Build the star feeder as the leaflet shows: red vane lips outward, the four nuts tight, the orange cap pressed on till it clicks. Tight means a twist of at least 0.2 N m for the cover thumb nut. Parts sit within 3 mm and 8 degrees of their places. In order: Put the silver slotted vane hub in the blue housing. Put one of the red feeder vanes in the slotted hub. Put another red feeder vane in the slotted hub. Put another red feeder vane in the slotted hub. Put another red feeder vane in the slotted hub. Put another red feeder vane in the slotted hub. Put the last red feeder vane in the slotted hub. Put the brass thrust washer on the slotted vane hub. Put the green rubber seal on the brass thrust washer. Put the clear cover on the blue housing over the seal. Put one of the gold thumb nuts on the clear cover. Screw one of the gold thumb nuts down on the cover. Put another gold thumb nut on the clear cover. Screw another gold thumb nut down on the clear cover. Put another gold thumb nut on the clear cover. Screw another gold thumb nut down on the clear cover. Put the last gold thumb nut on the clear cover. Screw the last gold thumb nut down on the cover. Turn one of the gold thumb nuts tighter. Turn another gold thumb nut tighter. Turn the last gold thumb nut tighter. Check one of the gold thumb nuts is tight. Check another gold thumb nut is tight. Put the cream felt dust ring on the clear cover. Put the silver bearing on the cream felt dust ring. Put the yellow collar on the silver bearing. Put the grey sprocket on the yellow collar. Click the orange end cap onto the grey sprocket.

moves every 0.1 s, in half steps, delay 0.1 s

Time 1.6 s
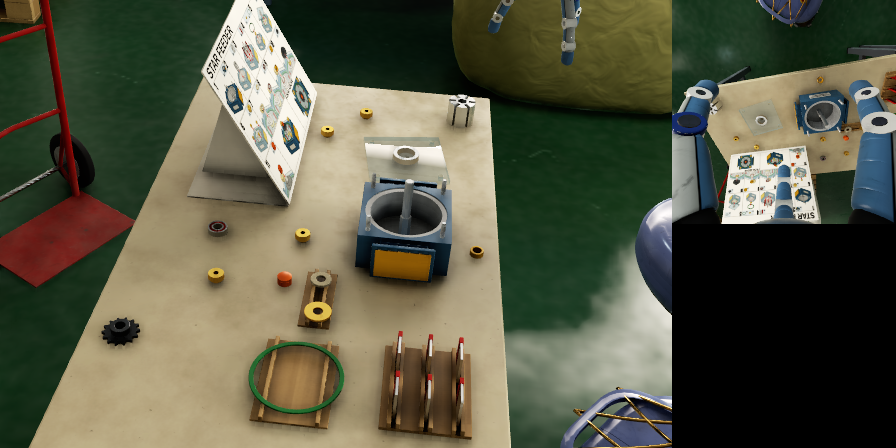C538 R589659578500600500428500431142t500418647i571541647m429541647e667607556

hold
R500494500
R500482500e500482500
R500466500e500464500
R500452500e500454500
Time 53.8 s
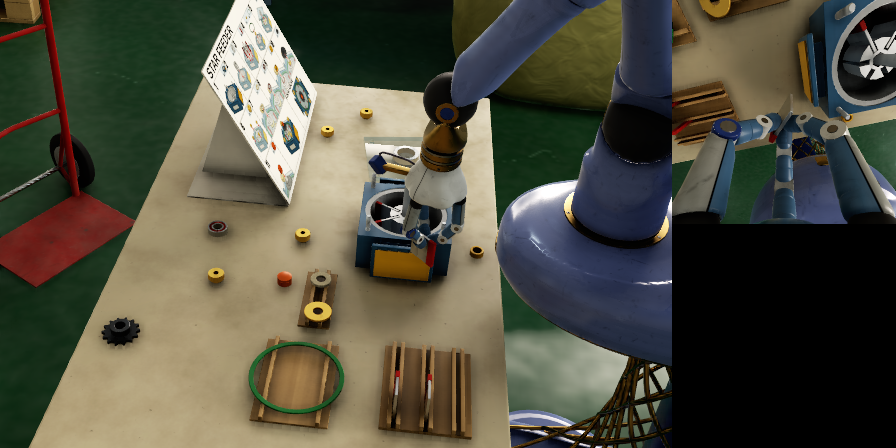C538 R542716518498600506581498558001t500488644i506503643m494504643e592590499

R483510605502592507500
R488514585502568507500
R491516559502544504500
R497510531503522503500
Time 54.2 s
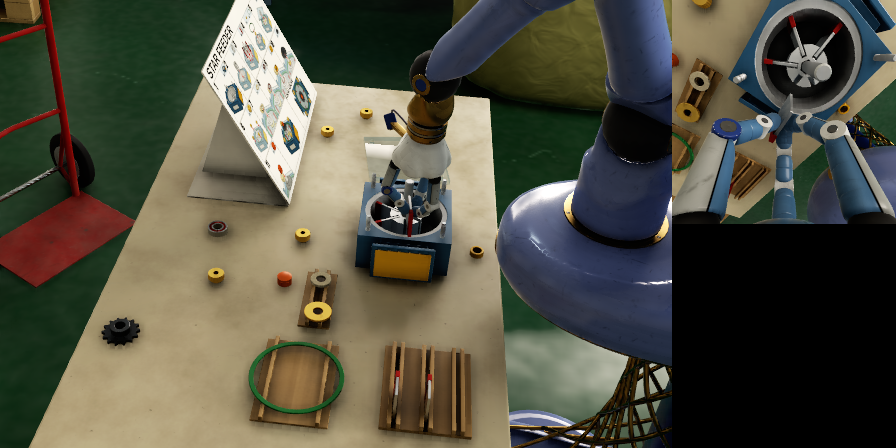C538 R539718540497600509600504494001t500488644i506503643m494504643e580594499

hold
R500500500
hold
hold
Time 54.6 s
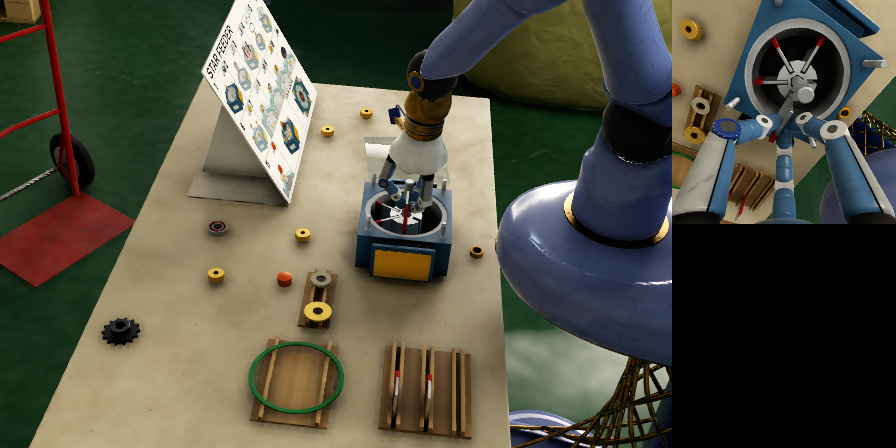C538 R538719542497599510599505488001t500488644i506503643m494504643e579595499

hold
R502500501
R502502504500498497500
R500506506
R500508503
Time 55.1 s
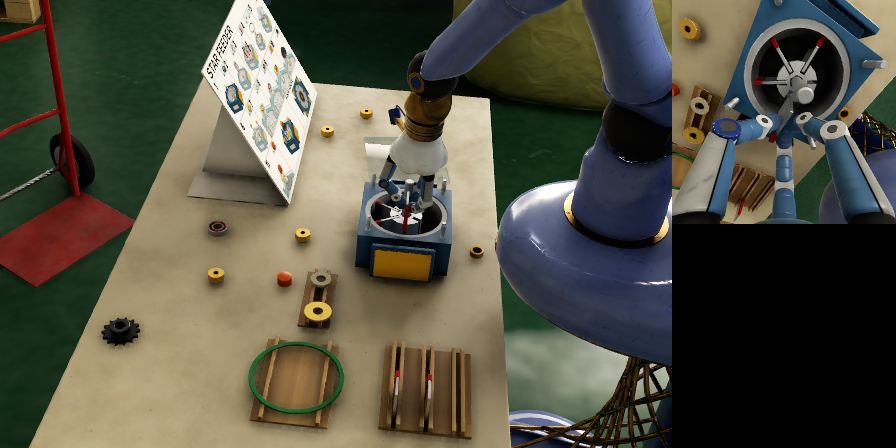C538 R538720543497599510599504488001t500488644i506503643m494504643e578595499

R500510500
R501510496
R500508494
R498508499497500500500
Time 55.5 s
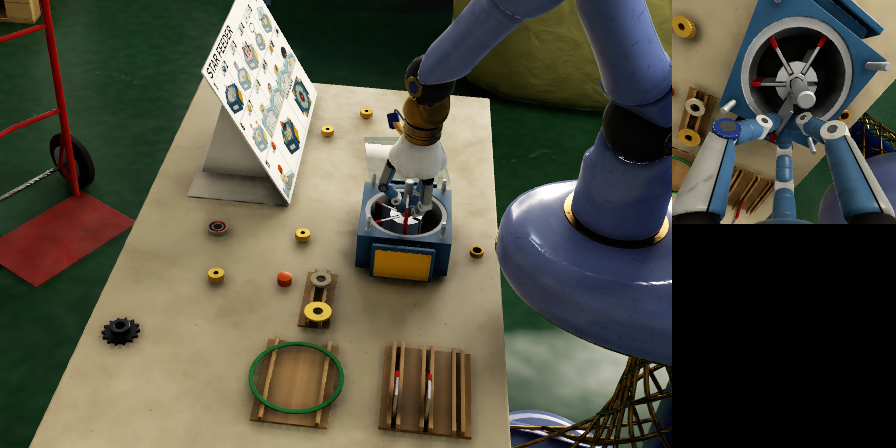C538 R538722543498599510599503489001t500488644i506503643m494504643e576596499

R500510503494500500500
R500510506492500501500
R500506503
R500502503
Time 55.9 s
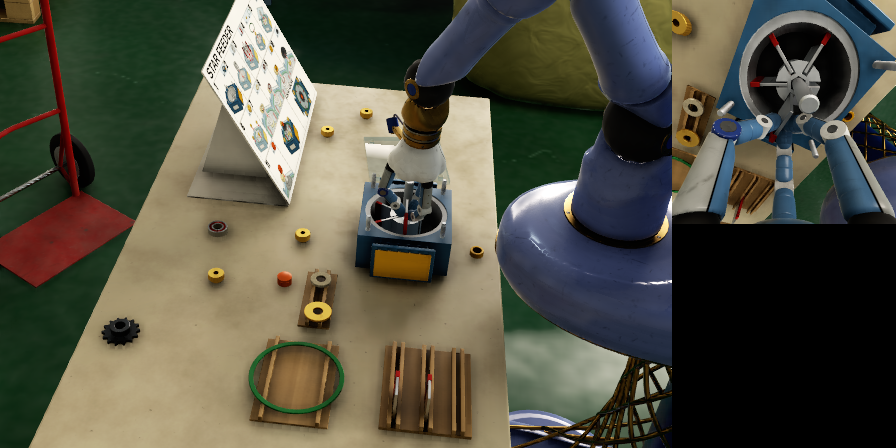C538 R538724543498600507599503488001t500488644i506503643m494504643e574597502

R500500500
hold
hold
R500508503496500502500
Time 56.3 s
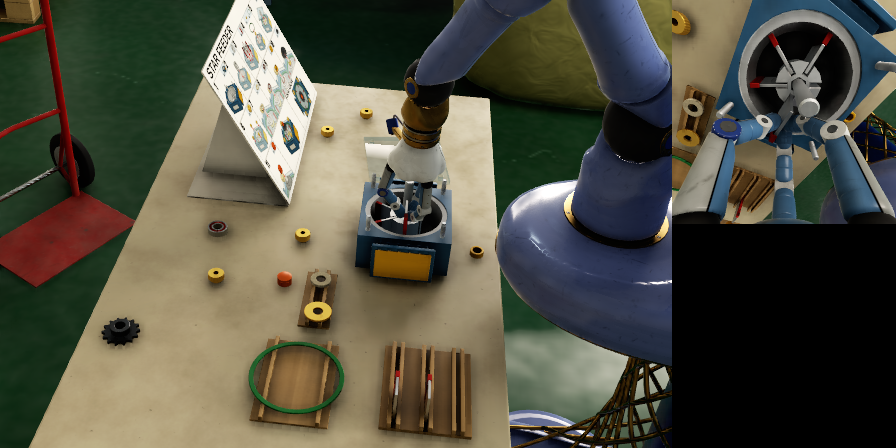C538 R538724543498600506599503488001t500488644i506503643m494504643e574597503

R499520504490500502500
R500528506490500502500
R500528503
R500520500t500509496i491494494m509495494
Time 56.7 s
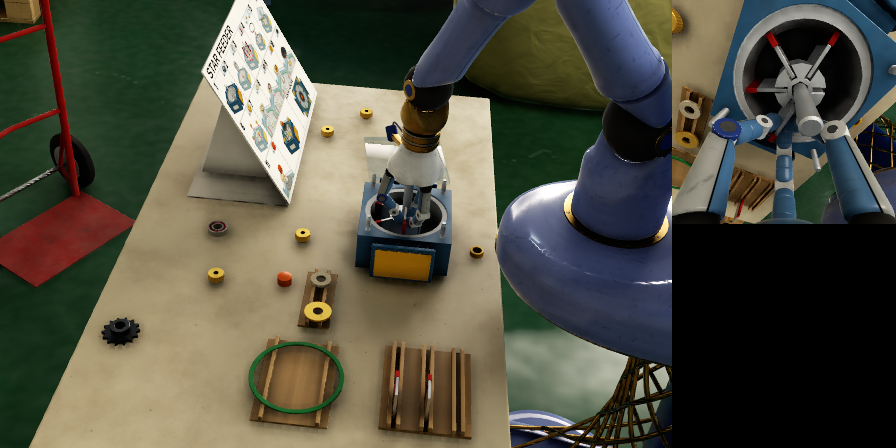C538 R538729543497600501599503488001t500488644i506504643m494504643e570598507

Rt500502499i499499499m500499499
Rt500495502i508504503m492504503
Rt500493502i511506504m489506504
R500500500t500493502i512506504
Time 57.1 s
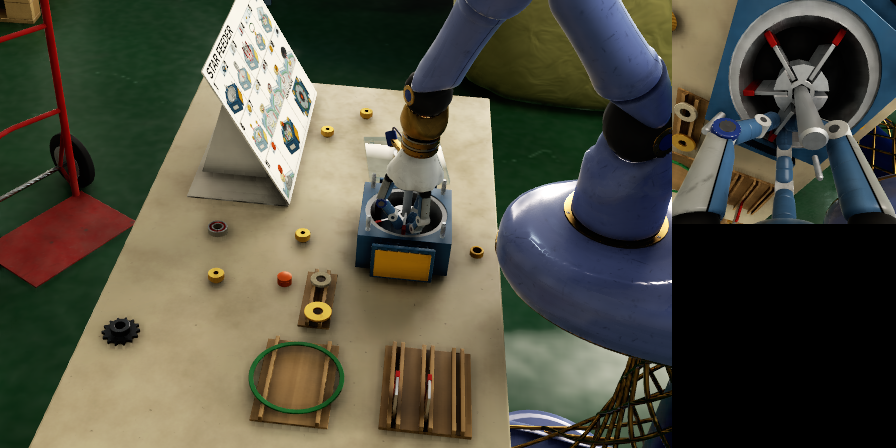C538 R538731543496600500599504488008t500485646i509506644m491506644e568599509

Rt500496501i510505503
Rt500499500i510505503m496502501
Ri511505504m495502502
R502500501i512504504
R502498501i512504504m494503502
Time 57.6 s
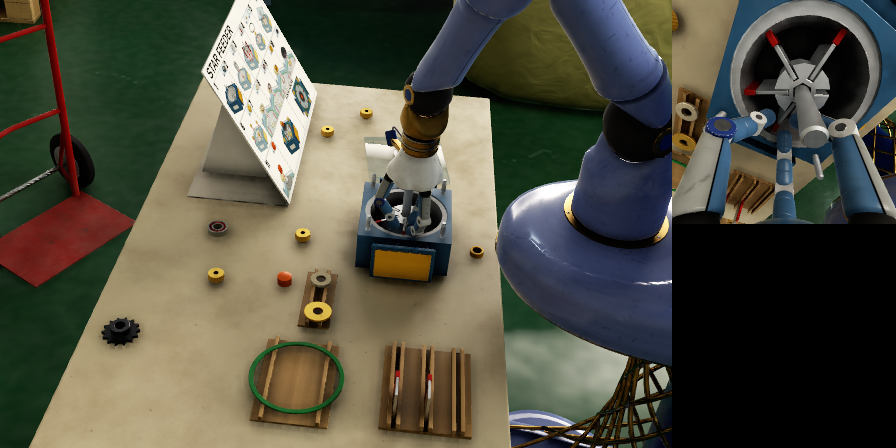C538 R538730543496600500599504488018t500481647i512509644m486508646e568599509

R502496501i513504504
R501492498i510504504m494502501
R501484498m495502501
R502478501i501501501
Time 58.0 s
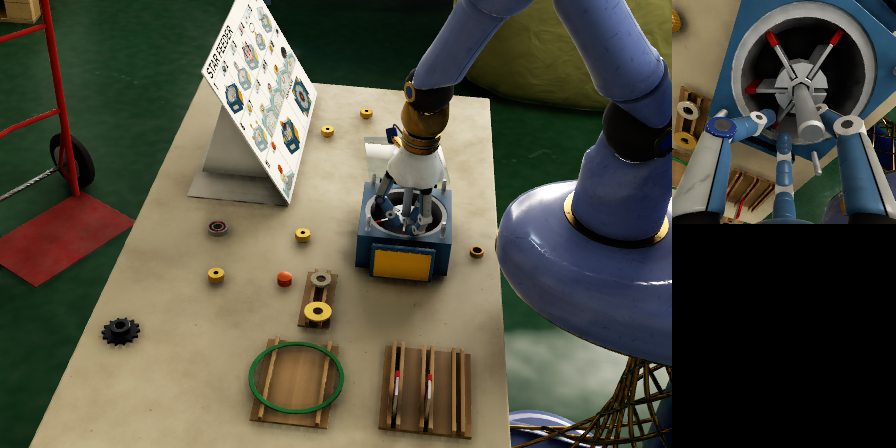C538 R538728543496600501599504488030t500481647i525513649m481511647e570598508

R502482501i494498499m501499500
R500492500i492497498m503499499
hold
hold
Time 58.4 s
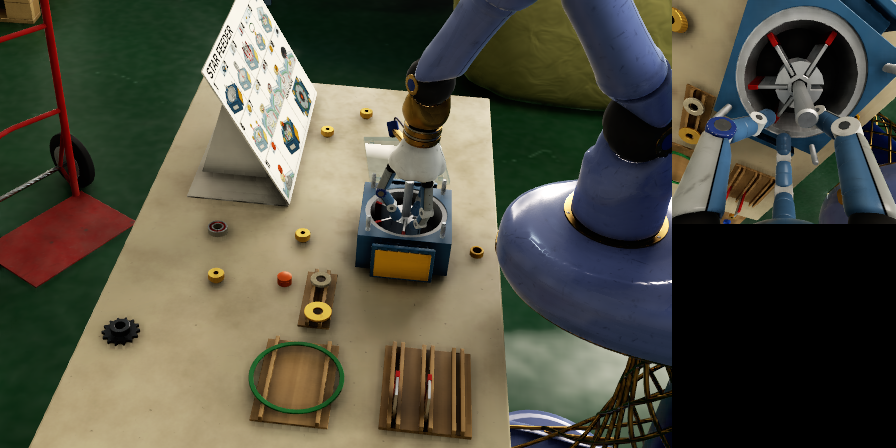C538 R539726543496600500599504488025t500481647i519511648m482510647e572597508

R501496496501496498500m501499500
R501488474501480498500
R501482448501458498500
R501480419501430498500
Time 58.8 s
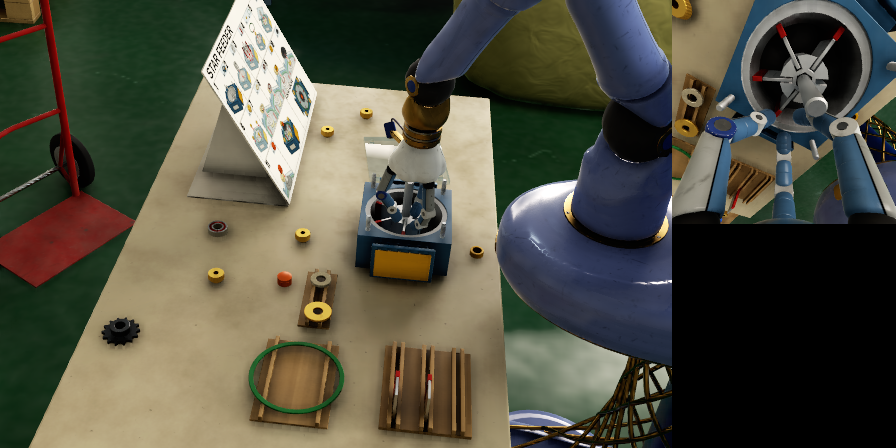C538 R538724540497600501600503498023t500481647i517510647m483510647e574596506

R503482402503406500500
R503488396503394500500
R504492398501388498500
R502498403501388498500
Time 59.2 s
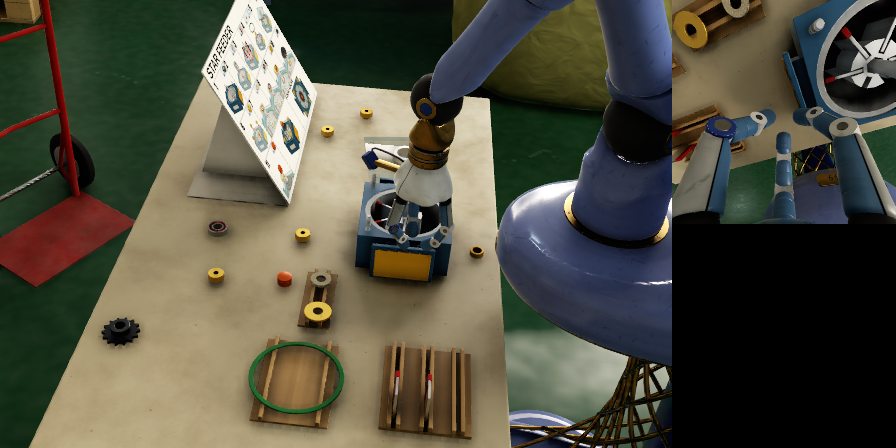C538 R539721520497600501579502562023t500481647i517510647m483509647e583592503

R502502406501386498500
R502508409500386497500
R501512411500388497500
R502516412500390497500
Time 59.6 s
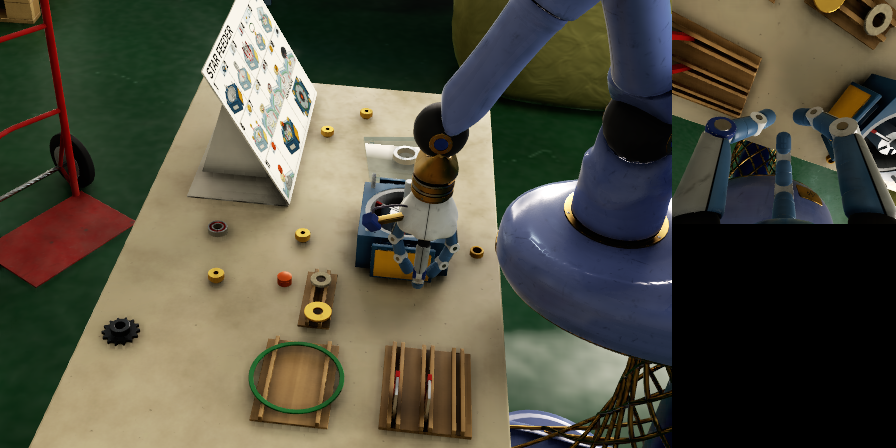C538 R539722500499600501508499600023t500481647i517510647m483509647e586592500

R502518409498388499500
R503516405498386499500
R502512403498388499500
R501506398498394499500
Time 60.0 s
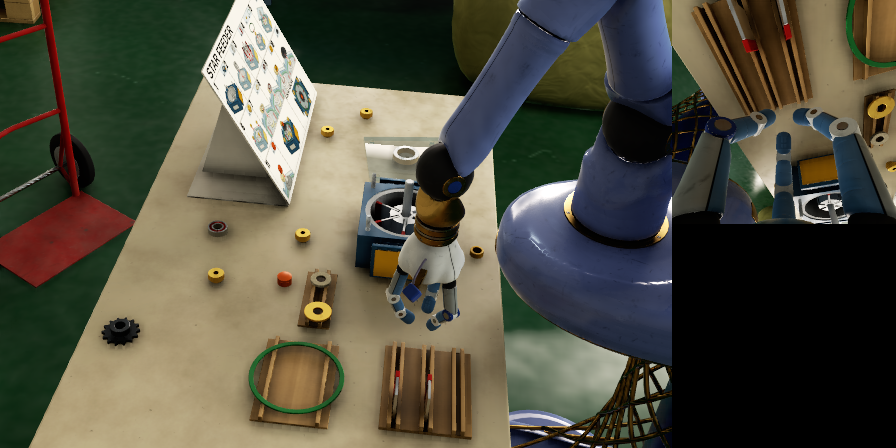C538 R539726481499600501432499573023t500481647i517510647m483509647e583595495

R501504398498404499500
R502508415498424499500
R503512439498450499500
R501508469498476499500
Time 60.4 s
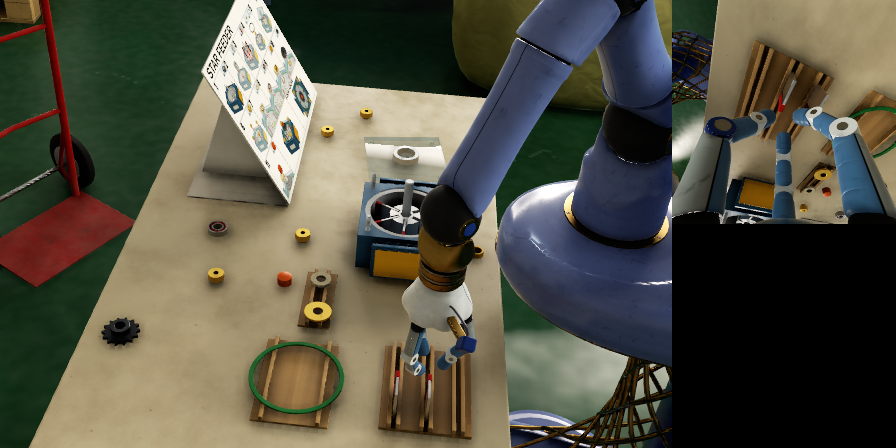C538 R540728461500600501402500518023t500481647i517510647m483509647e580599489

hold
R500500500
hold
R500502500
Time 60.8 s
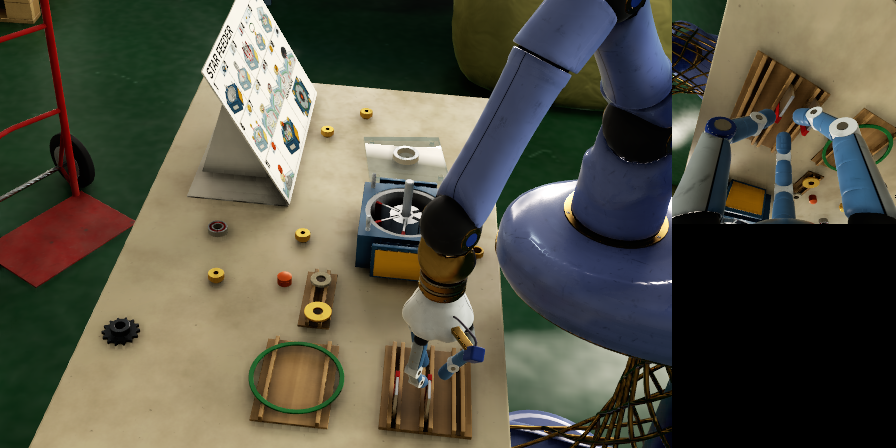C538 R540728459501600501401501512023t500481647i517510647m483509647e579600488

R500516497
R501530496t500503500i496498499m503499500
R501538496t500502499i496497498m503498499
R501534498t500507497i490494495m509495496
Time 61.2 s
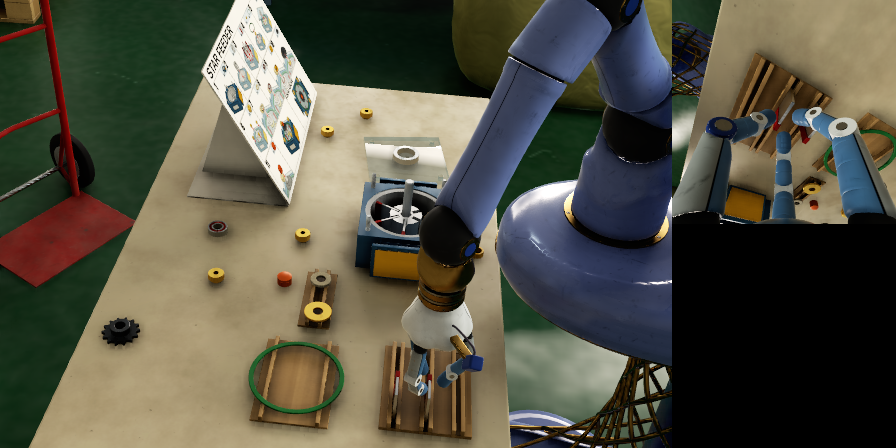C538 R540733458501600501401501512020t500482647i516509647m484509647e577602486

R502520501t500501500i499499500m501499500
R500508500497500500500t500505498i494497497m506497497
Rt500509496i490494494m511494494
Rt500510495i488493493m513493493
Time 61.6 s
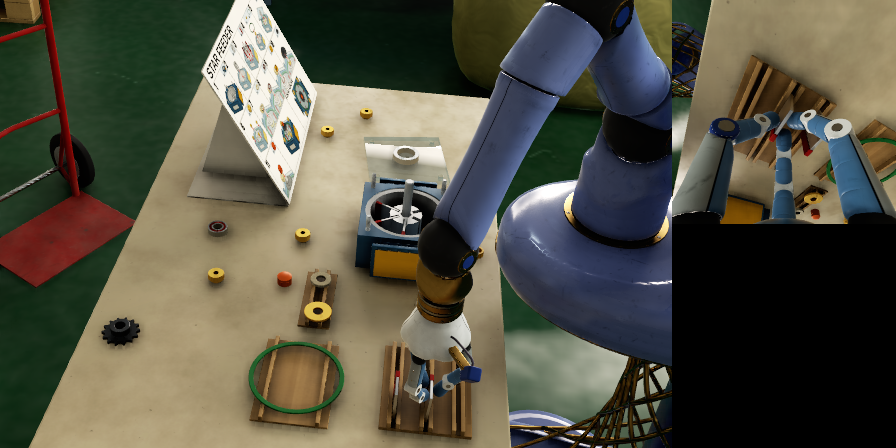C538 R540737458501600500401501512004t500488644i507505643m492505643e574605484

Rt500510495i489493493m512492492
hold
Rt500510495
Ri489493494
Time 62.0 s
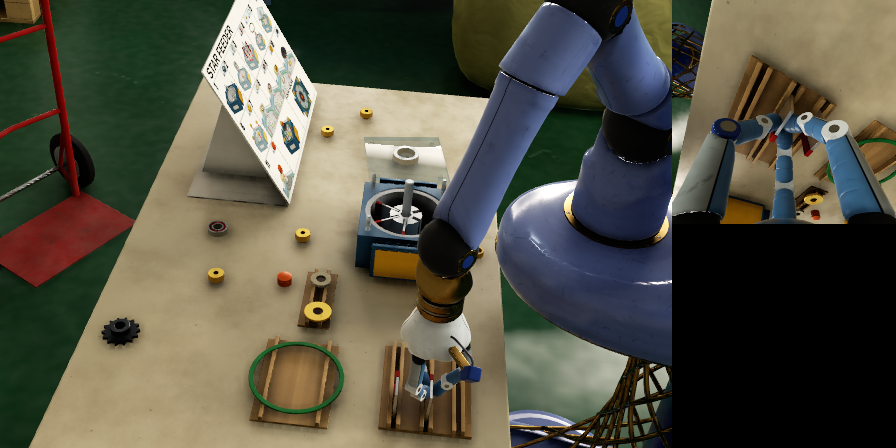C538 R540737458501600499401501512001t500489644i506504642m494504642e574605484

hold
Rt500510495
R502494501t500511495i489493493
R500474503m511493494
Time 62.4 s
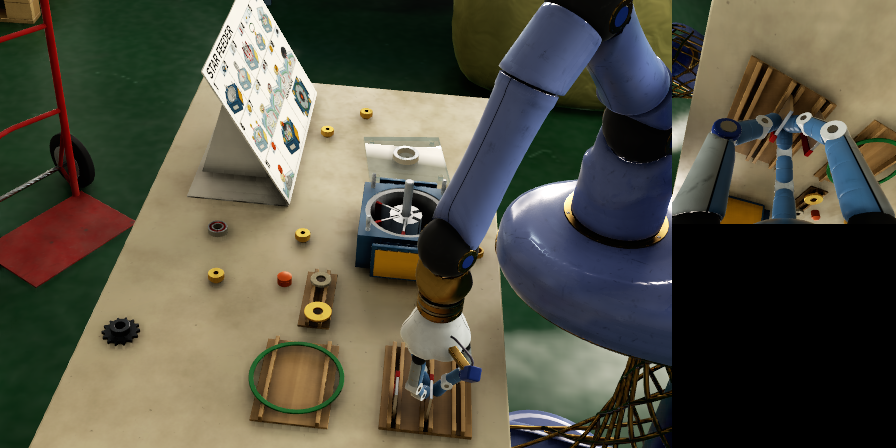C538 R540736458501600499401501512001t500489644i506504643m494504642e574605485

R500454506500504500500m511493493
R502440525502518501500t500511494
R504434551502534501500t500512494i488492492
R507432580500550503500
